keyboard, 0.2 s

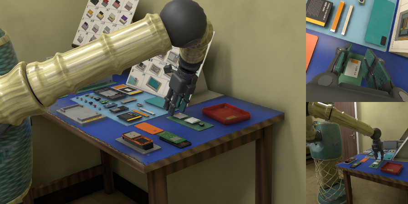R 43 604 1725, -27 89 36, 80 0 60, 38. Base. Camera 645, -2 32 95, 100 6 0

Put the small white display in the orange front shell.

> f3
